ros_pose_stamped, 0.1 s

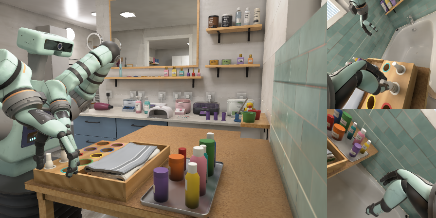R 530 -338 142, 0 0 -100, 100 0 0, 66, tips 13 0 104, 18 78 105, 3 78 105. L 319 -101 93, 2 -2 -100, -87 50 -3, 6, tips 12 -30 105, 17 -49 105, 4 -48 105. Base. Camera 859 -653 307, -33 93 -14, 94 33 0
right_pose: {position: {x: 0.5300, y: -0.3379, z: 0.1417}, orientation: {x: 0.708, y: 0.707, z: 0.002, w: 0.001}}
right_gripper: {position: 0.0662}
right_thumb: {thumb_x: 0.0127, thumb_y: -0.0005, thumb_z: 0.1043}
right_index: {index_x: 0.0178, index_y: 0.0783, index_z: 0.1052}
right_middle: {middle_x: 0.0033, middle_y: 0.0784, middle_z: 0.1054}
left_pose: {position: {x: 0.3190, y: -0.1007, z: 0.0928}, orientation: {x: -0.500, y: 0.866, z: -0.014, w: 0.003}}
left_gripper: {position: 0.0055}
left_thumb: {thumb_x: 0.0117, thumb_y: -0.0300, thumb_z: 0.1047}
left_index: {index_x: 0.0172, index_y: -0.0487, index_z: 0.1054}
left_middle: {middle_x: 0.0035, middle_y: -0.0476, middle_z: 0.1051}
base: {forward: 0.0000, left: 0.0000, turn_left: 0.000}

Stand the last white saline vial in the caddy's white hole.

right_pose: {position: {x: 0.5298, y: -0.3379, z: 0.1418}, orientation: {x: 0.708, y: 0.707, z: 0.002, w: 0.001}}
right_gripper: {position: 0.0659}
right_thumb: {thumb_x: 0.0128, thumb_y: -0.0004, thumb_z: 0.1043}
right_index: {index_x: 0.0178, index_y: 0.0778, index_z: 0.1051}
right_middle: {middle_x: 0.0033, middle_y: 0.0777, middle_z: 0.1053}
left_pose: {position: {x: 0.3185, y: -0.1007, z: 0.0854}, orientation: {x: -0.500, y: 0.866, z: -0.014, w: 0.003}}
left_gripper: {position: 0.0000}
left_thumb: {thumb_x: 0.0133, thumb_y: -0.0443, thumb_z: 0.0997}
left_index: {index_x: 0.0166, index_y: -0.0380, index_z: 0.1011}
left_middle: {middle_x: 0.0035, middle_y: -0.0432, middle_z: 0.1031}
base: {forward: 0.0001, left: -0.0003, turn_left: 0.000}
